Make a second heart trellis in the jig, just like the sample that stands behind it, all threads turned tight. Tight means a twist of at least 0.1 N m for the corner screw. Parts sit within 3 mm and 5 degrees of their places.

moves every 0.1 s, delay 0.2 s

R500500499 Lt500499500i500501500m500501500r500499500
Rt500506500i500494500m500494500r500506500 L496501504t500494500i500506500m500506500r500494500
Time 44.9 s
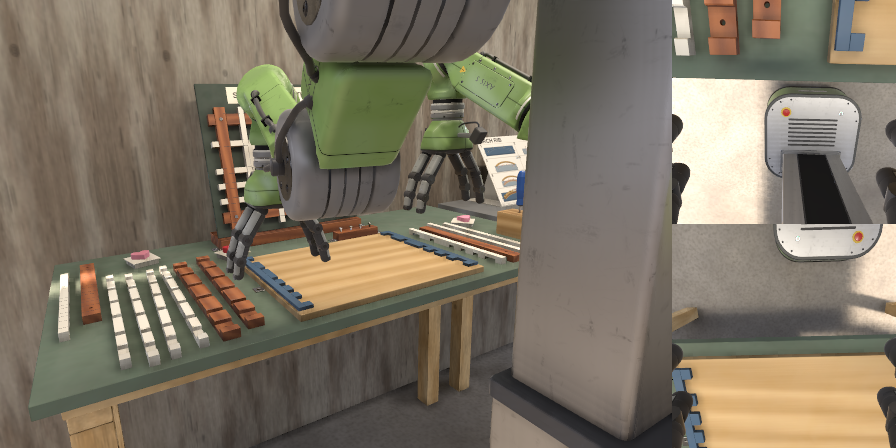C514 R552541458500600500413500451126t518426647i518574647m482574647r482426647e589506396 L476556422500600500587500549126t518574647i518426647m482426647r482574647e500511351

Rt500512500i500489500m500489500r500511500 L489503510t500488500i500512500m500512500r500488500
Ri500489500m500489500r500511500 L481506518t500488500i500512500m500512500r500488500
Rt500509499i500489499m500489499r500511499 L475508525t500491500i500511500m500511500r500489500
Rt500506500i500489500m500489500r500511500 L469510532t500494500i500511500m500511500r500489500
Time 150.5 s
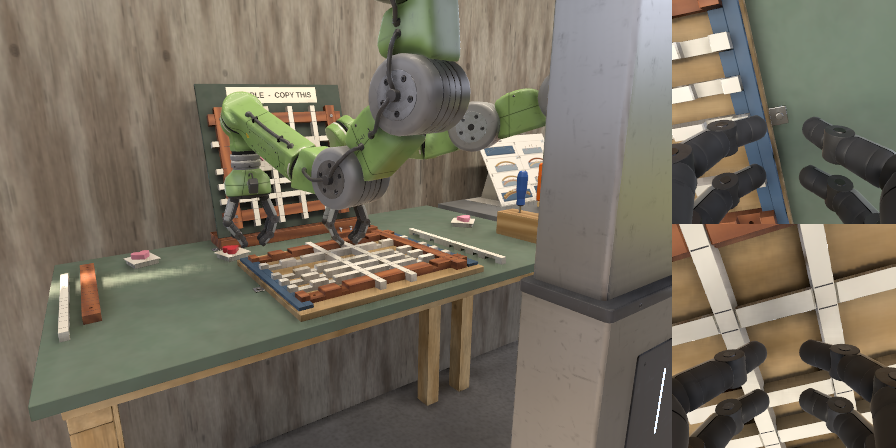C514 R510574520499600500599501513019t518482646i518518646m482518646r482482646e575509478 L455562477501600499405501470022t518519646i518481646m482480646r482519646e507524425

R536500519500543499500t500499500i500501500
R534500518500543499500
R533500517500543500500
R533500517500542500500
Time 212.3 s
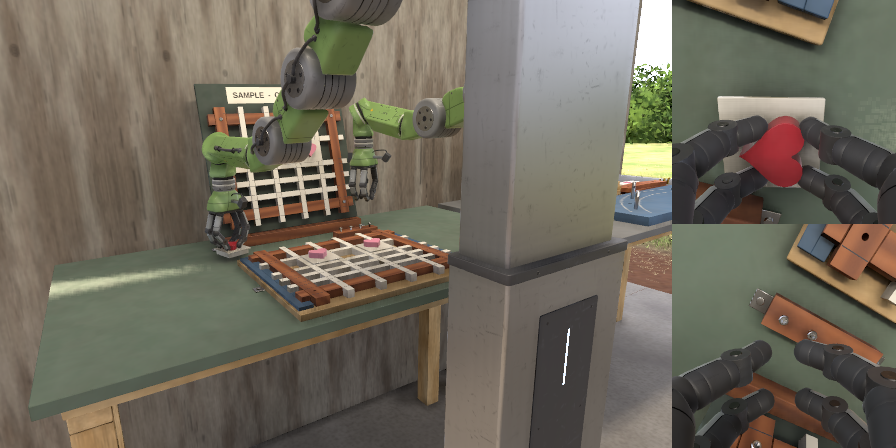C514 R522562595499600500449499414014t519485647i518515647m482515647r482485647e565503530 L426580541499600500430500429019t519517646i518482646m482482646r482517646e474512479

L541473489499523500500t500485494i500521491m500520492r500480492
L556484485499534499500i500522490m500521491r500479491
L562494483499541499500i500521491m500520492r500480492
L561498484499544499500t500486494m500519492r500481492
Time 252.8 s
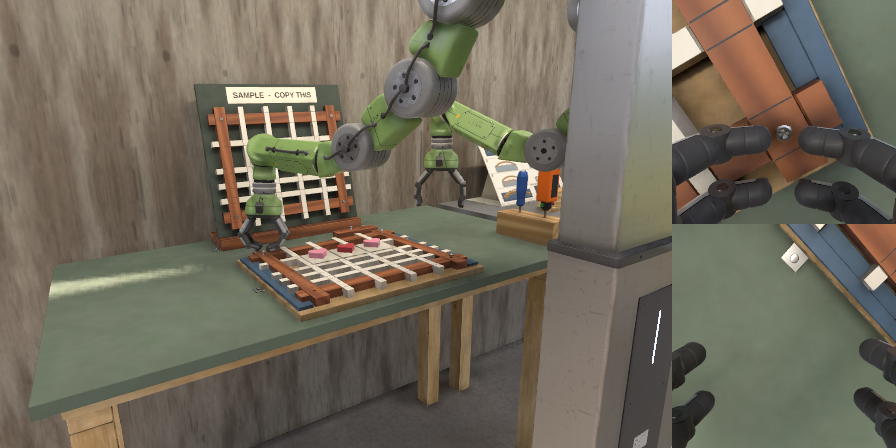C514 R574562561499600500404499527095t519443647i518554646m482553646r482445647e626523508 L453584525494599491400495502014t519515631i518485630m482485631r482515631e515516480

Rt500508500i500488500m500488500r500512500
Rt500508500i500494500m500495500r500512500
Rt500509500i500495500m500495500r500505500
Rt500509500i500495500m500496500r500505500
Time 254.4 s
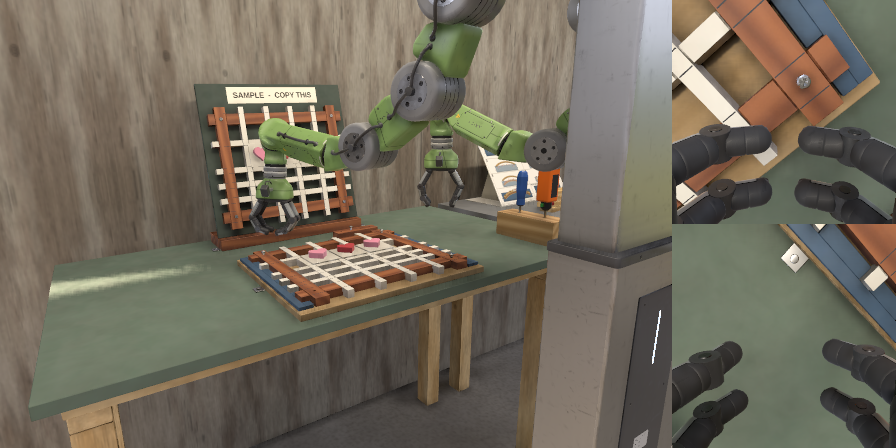C514 R574562561499600500404499527052t519466646i518533647m482533647r482466647e626523508 L463574535493600494406495533014t519515631i518485630m482485631r482515631e521516482

L539499534501541497500
L537499532500541497500
L537499532500541498500
L537499532501541498500
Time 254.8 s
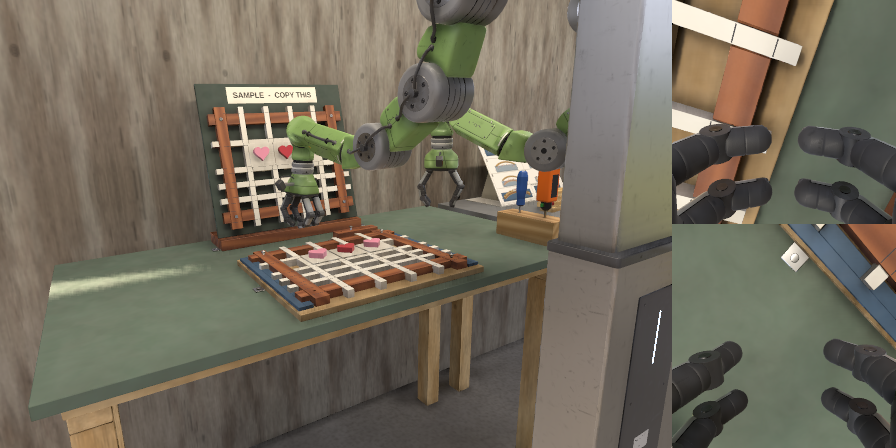C514 R574562561499600500404499527052t519466646i518534646m482534647r482466647e626523508 L479574549494600498439498579014t519515631i518485630m482485631r482515631e527515487

L537499533500541497500
L538500533499540497500
L540500535500539498500
L541502535500537498500
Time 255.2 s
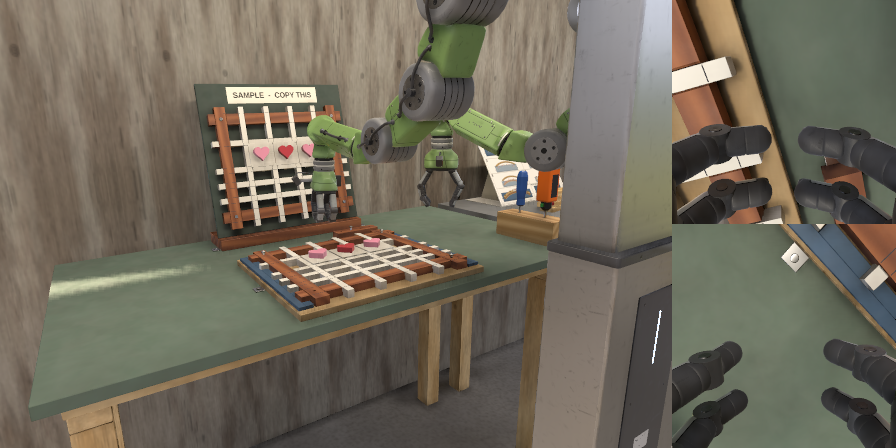C514 R574562561499600500404499527052t519466646i518534646m482534647r482466647e626523508 L493574561496600500486499599014t519515631i518485630m482485631r482515631e530513492

L537504532500531499500
L531507527500525499500
L521512518500516499500
L512514510501508500500
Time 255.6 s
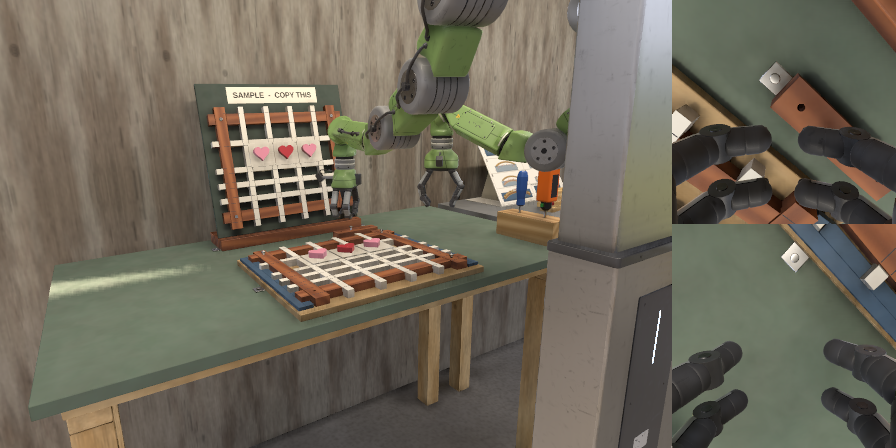C514 R574562561499600500404499527052t519466646i518534646m482534647r482466647e626523508 L510576577499600499541501591014t519515631i518485630m482485631r482515631e535505505

L506510503501502500500
hold
hold
hold
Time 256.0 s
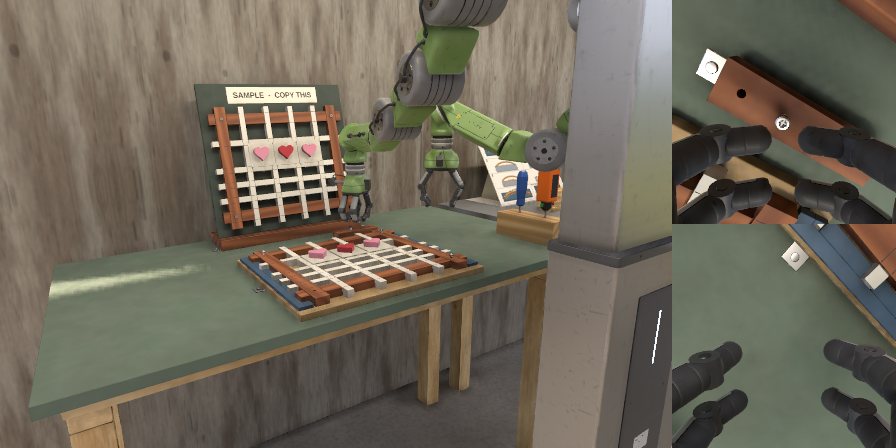C514 R574562561499600500404499527052t519466646i518534646m482534647r482466647e626523508 L515580582500600499551501586014t519515631i518485630m482485631r482515631e536503509

L500499499
hold
L500501499
L499506498
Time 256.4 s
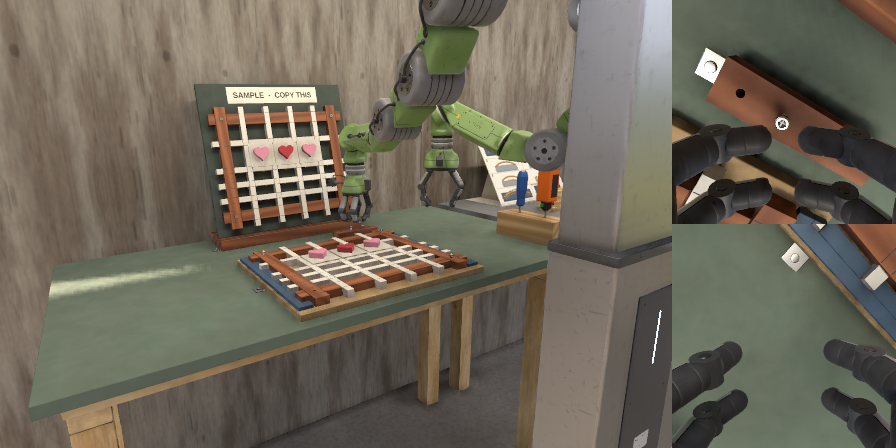C514 R574562561499600500404499527052t519466646i518534646m482534647r482466647e626523508 L515580582500600500551500586014t519515631i518485630m482485631r482515631e536503509

L499508497500501500500
L500508498
L500506499
L500504499
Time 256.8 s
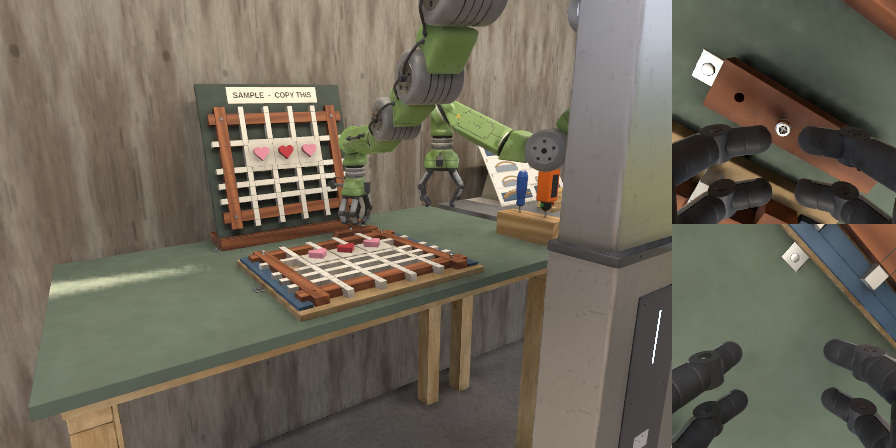C514 R574562561499600500404499527052t519466646i518534646m482534647r482466647e626523508 L515583581500600499551501586014t519515631i518485630m482485631r482515631e536503509

L501502498t500495500i500505500m500505500r500495500
L501500498
Lt500495500i500505500m500505500r500495500
L500499499t500496500i500505500m500505500r500495500
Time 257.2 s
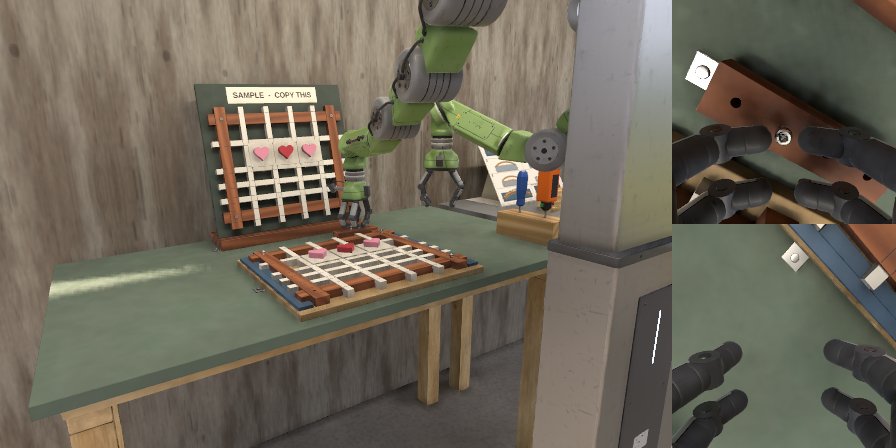C514 R574562561499600500404499527052t519466646i518534646m482534647r482466647e626523508 L515585581500600499551501586013t519514631i518485631m482486631r482514631e536503510

Lt500502500i500499500m500505500r500495500
Li500499500m500505500r500495500
Lt500499498i500503498m500502498r500498498
Lt500496498i500507497m500504497r500496497
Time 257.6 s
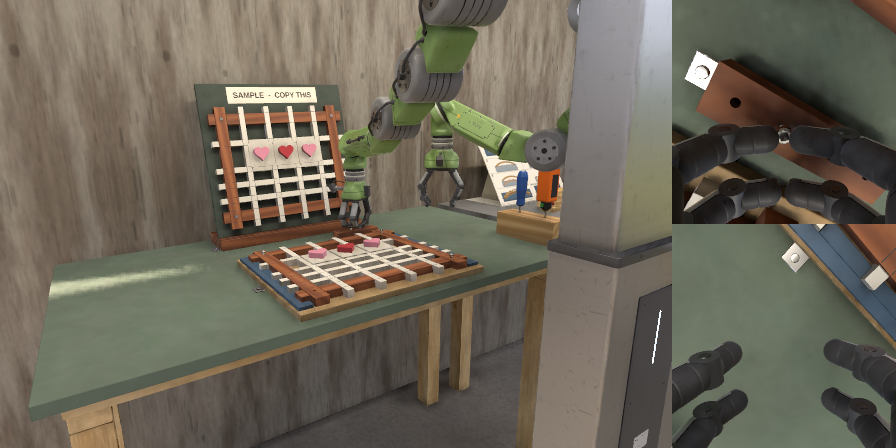C514 R574562561499600500404499527052t519466646i518534646m482534647r482466647e626523508 L515585581500600500551501586006t519511631i518489631m482493631r482507631e536503510

Lt500495498m500504496r500496496
hold
Li500507496m500504497r500496497
L500500497t500496498
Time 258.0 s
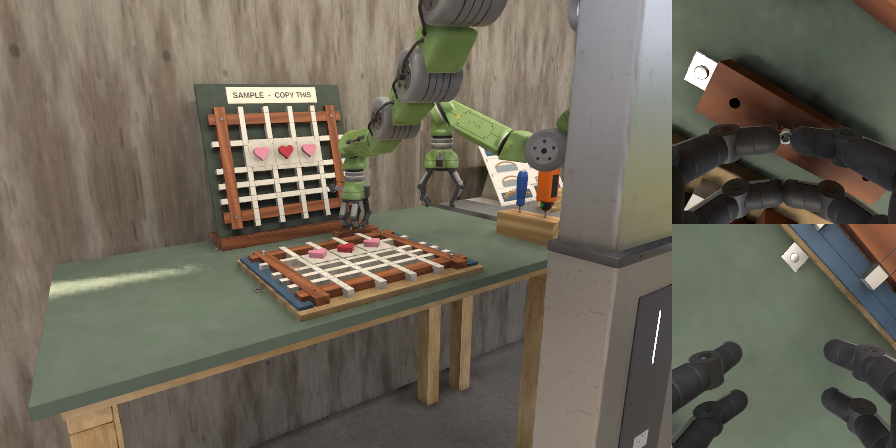C514 R574562561499600500404499527052t519466646i518534646m482534647r482466647e626523508 L515585581500600500551501586005t519511630i518490630m482494630r482506630e536502510

Lm500504498
hold
hold
L500499498
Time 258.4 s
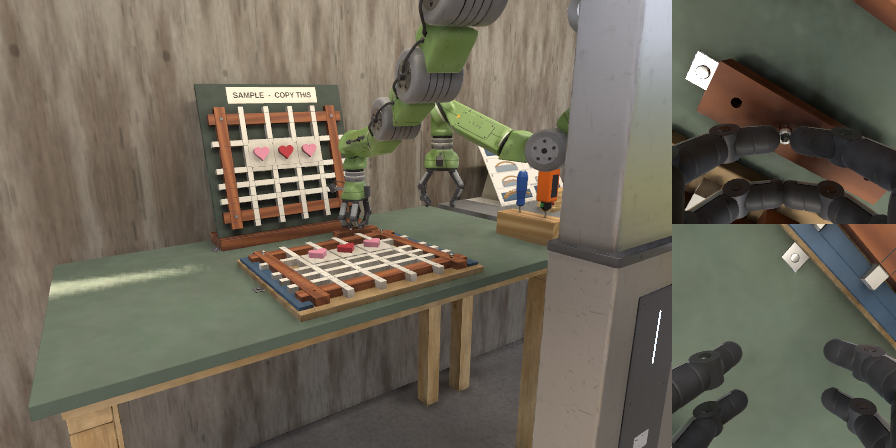C514 R574562561499600500404499527052t519466646i518534646m482534647r482466647e626523508 L515585581500600500551500586005t519511630i518490631m482494629r482506629e536503509

L500497498
L500495498
L501491499
L501485499
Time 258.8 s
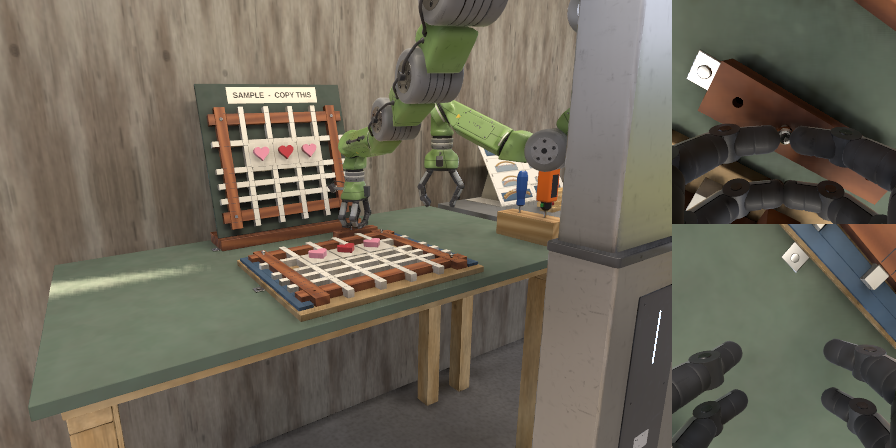C514 R574562561499600500404499527052t519466646i518534646m482534647r482466647e626523508 L515585581500600500551501586005t519511630i518490631m482494629r482506629e536503509

L501478499r500496498
L501476498t500495498
L500477499
L500485499
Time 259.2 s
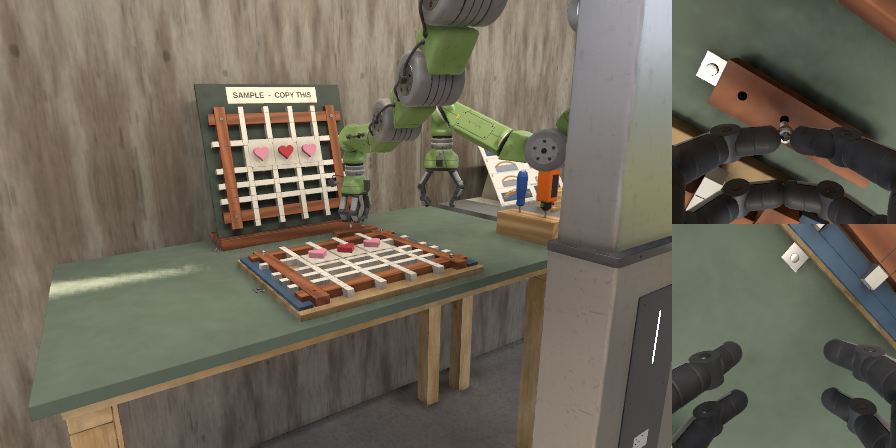C514 R574562561499600500404499527052t519466646i518534646m482534647r482466647e626523508 L515580581500600500551500586004t519511630i518490630m482494629r482506629e536504508

hold
hold
hold
B499500500
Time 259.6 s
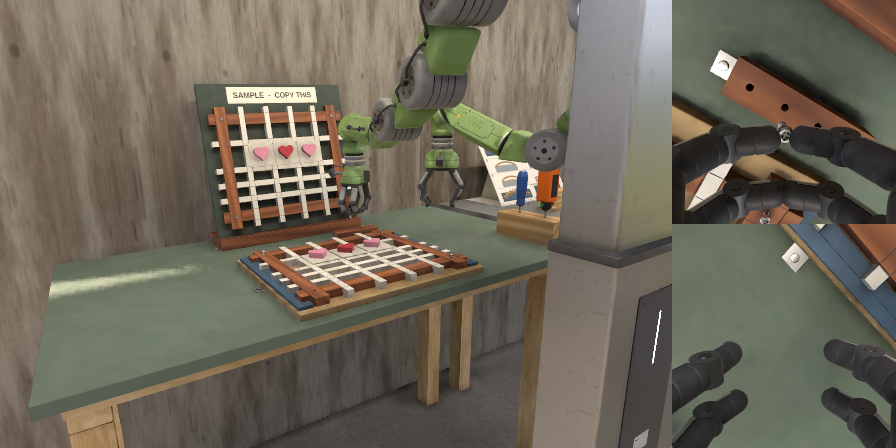C514 R574562561499600500404499527052t519466646i518534646m482534647r482466647e626523508 L515574581500600500551500586004t519510631i518490630m482494629r482506629e536503507

B493501500
B480504500
B466507500
B453510501
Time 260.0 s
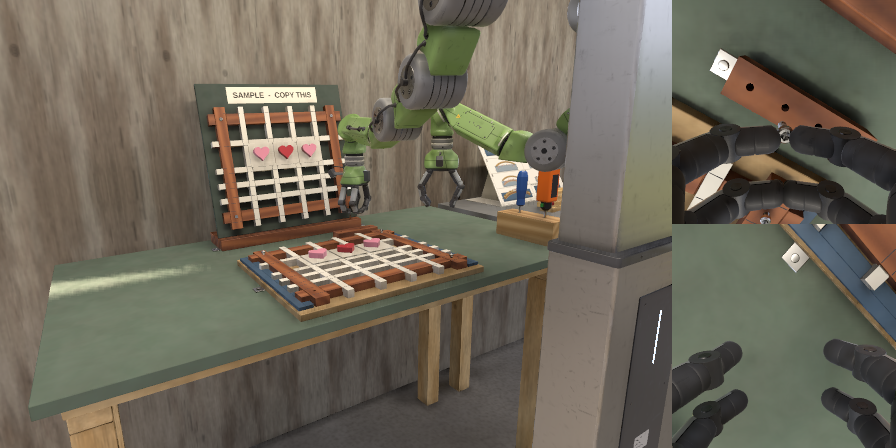C514 R575562560499600500404499527052t519466646i518534646m482534647r482466647e627523505 L515574580500600499551501586004t519510631i518490630m482494629r482506629e538503504

B444511501
B439512501
B437512501
B440512501
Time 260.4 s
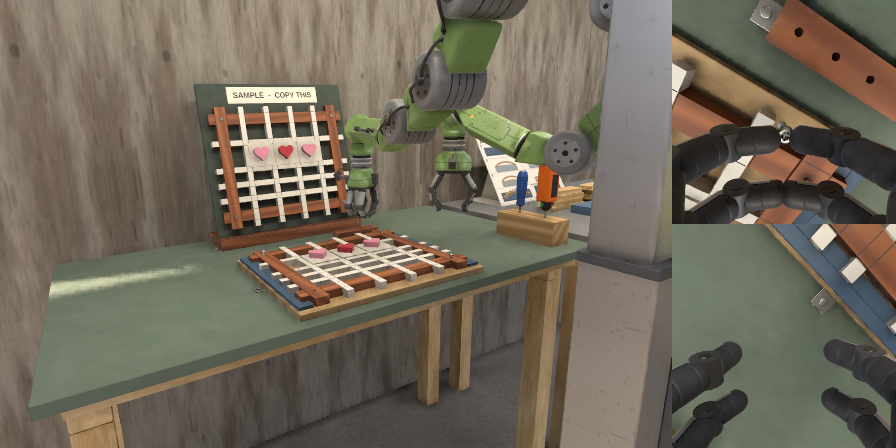C514 R580562543499600500404499527052t519466646i518534646m482534647r482466647e633523490 L520574563500600499551501586004t519510631i518490630m482494629r482506629e542504488

B448511501
B458509500
B471506500
B485503500
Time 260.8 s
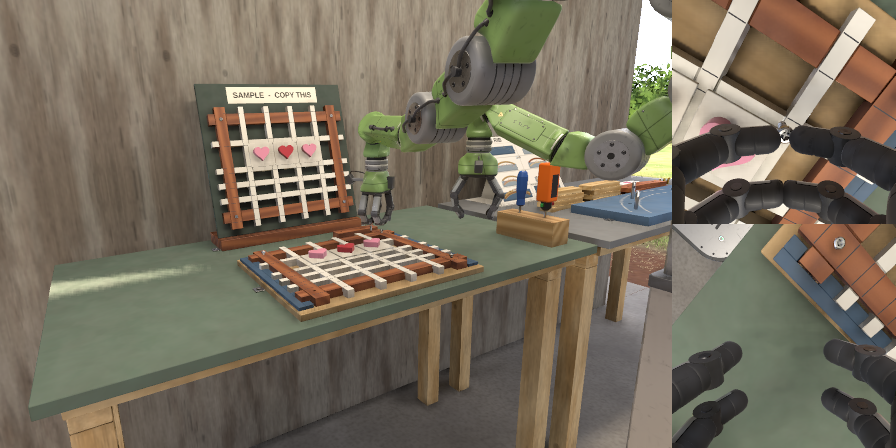C514 R588561519499600500404499527052t519466646i518534646m482534647r482466647e639523467 L528573538500600500551500586004t519510631i518490630m482494629r482506629e549503466

hold
hold
hold
Lt500495496i500506497
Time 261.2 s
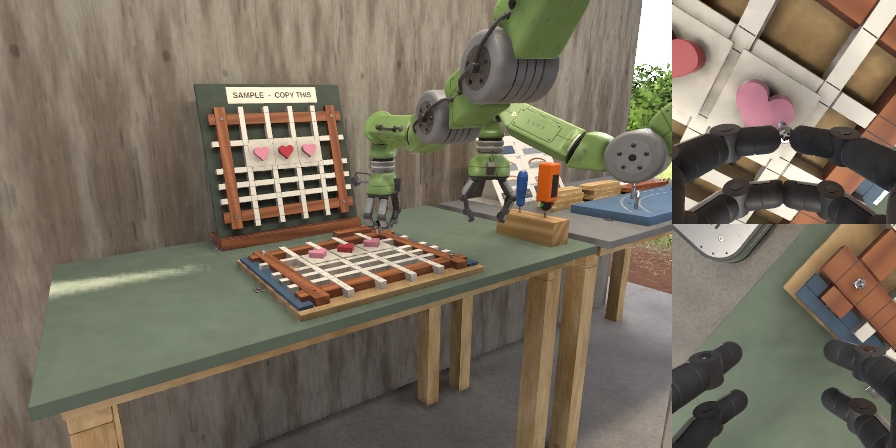C514 R590561511499600500404499527052t519466646i518534646m482534647r482466647e642523459 L530573531500600500551500586004t519510631i518490630m482494629r482506629e552503458

hold
hold
hold
hold
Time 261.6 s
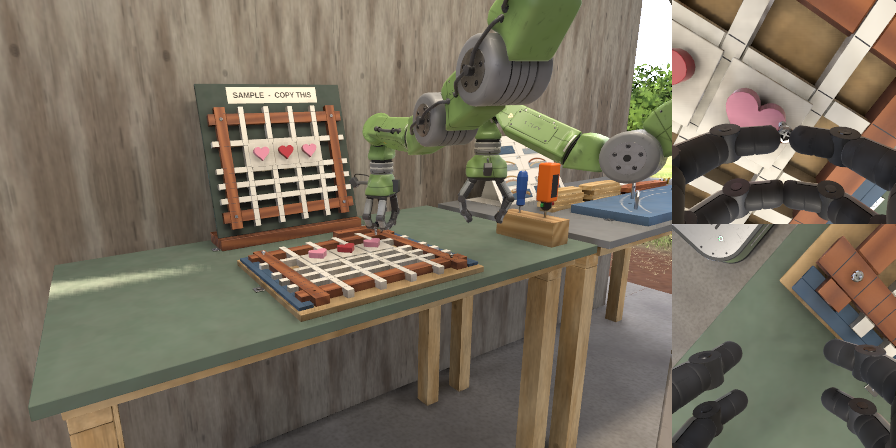C514 R590562512499600500404499527052t519466646i518534646m482534647r482466647e642523459 L530574532500600500551501586004t519510631i518490631m482494629r482506629e552503458

hold
hold
L495499490500495500500
L489498478500488500500
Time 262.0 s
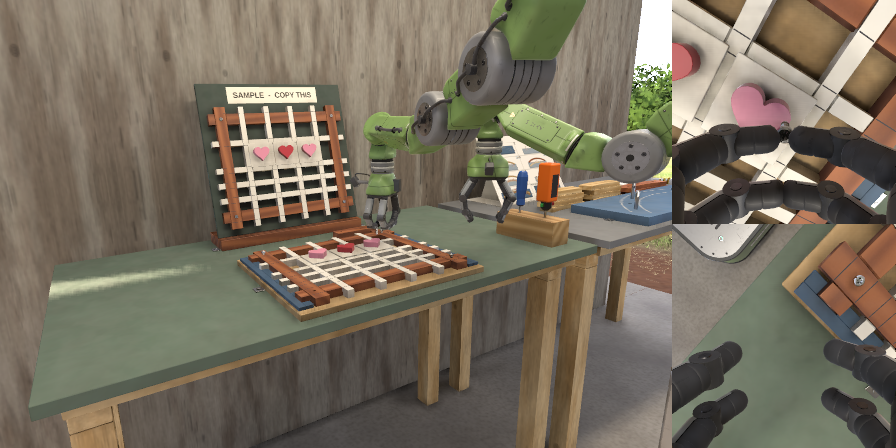C514 R590562512499600500404499527052t519466646i518534646m482534647r482466647e642523459 L530574531500600500551501586004t519510630i518489631m482494629r482506629e552503458

L482499467500480500500
L478499462500473500500
L475500456500465500500
L473500454500460500500
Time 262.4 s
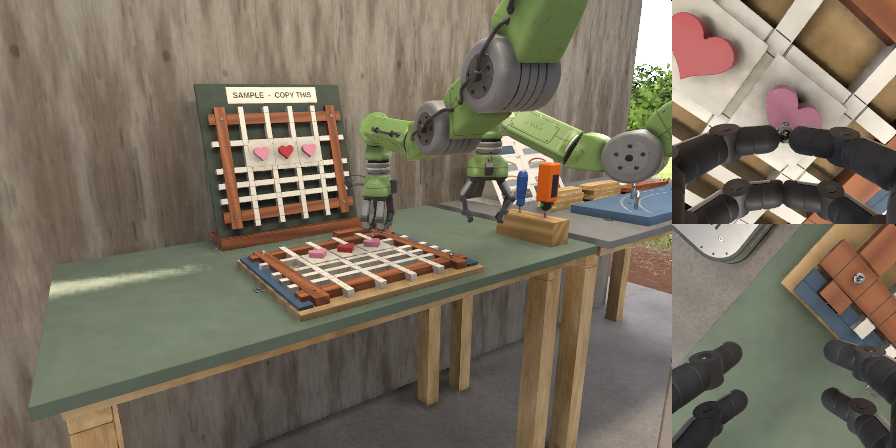C514 R590562512499600500404499527052t519466646i518534646m482534647r482466647e642523459 L525573523500600500532500595004t519510630i518489631m482494629r482506629e551510448

L473500455499457500500
L474499456499456500500
L475499457499456500500
L475500457499456500500
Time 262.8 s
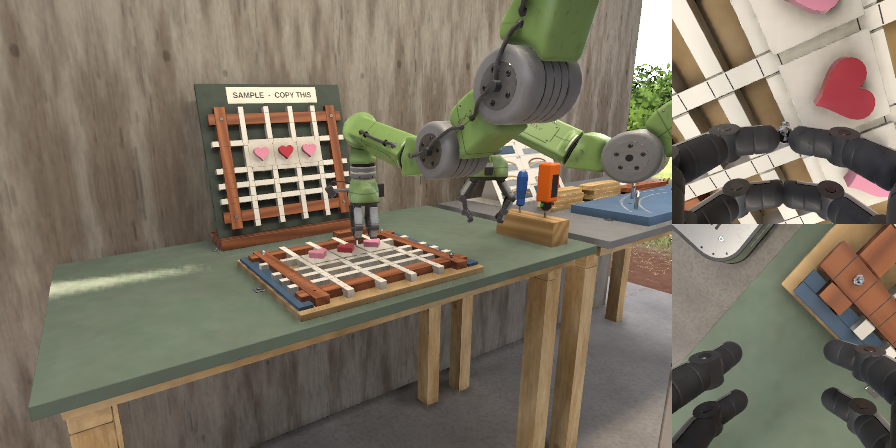C514 R590562512499600500404499527052t519466646i518534646m482534647r482466647e642523459 L514573505500600500476500597004t519510630i518489631m482494629r482506629e549518434

L474500457499456500500
L474500456499456500500
L473500454499457500500
L473501454499459500500
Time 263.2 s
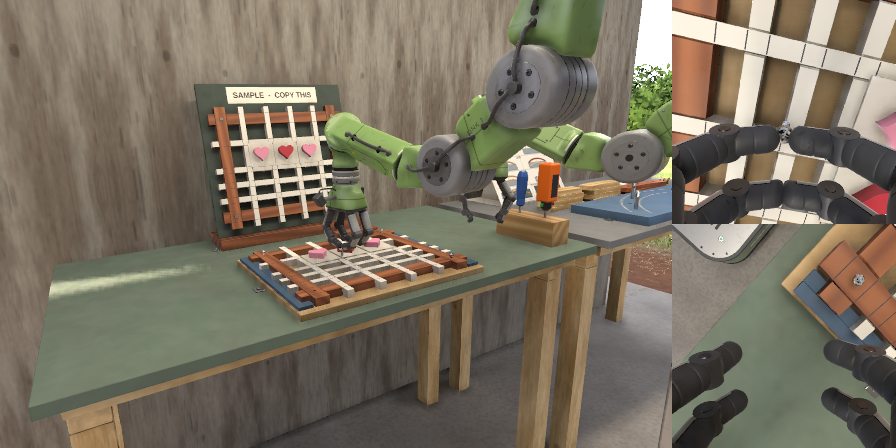C514 R590562512499600500404499527052t519466646i518534646m482534647r482466647e642523459 L503573487500600500424500565004t519510630i518489631m482494629r482506629e548522424

L473503456499464501500
L477506460499471500500
L483510470500481500500
L490513481500489500500
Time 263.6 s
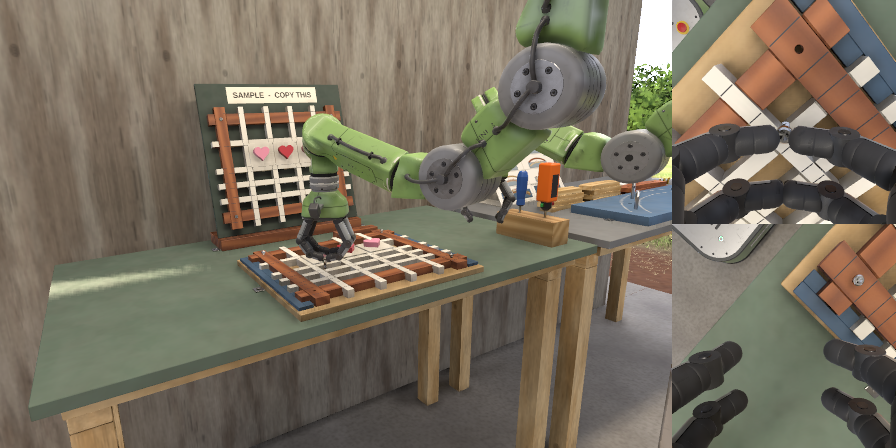C514 R590562512499600500404499527052t519466646i518534646m482534647r482466647e642523459 L493574471500600500402500521004t519510630i518489631m482494629r482506629e548524418

L496509491
L499503497499499501500
hold
hold
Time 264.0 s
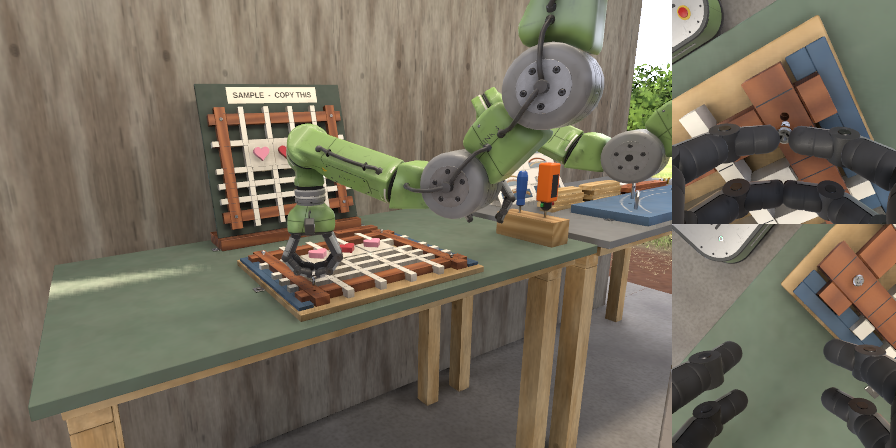C514 R590562512499600500404499527052t519466646i518534646m482534647r482466647e642523459 L488578462501600500400501501004t519510630i518489631m482494629r482506629e547526414

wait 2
L501499500
hold
Lt500496498i500508496
L501499500
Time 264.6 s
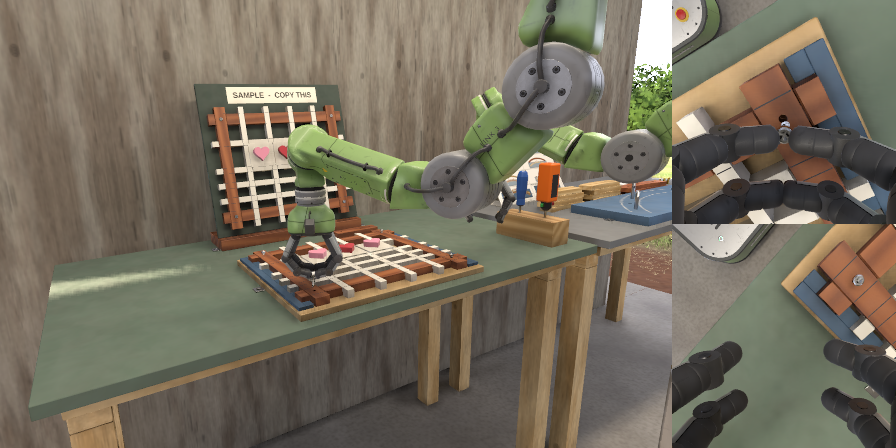C514 R590562512499600500404499527052t519466646i518534646m482534647r482466647e642523459 L488579462500600500400500501004t519510630i518489631m482494629r482506629e547526414

hold
hold
L501501499496500499500
L501502499492500497500
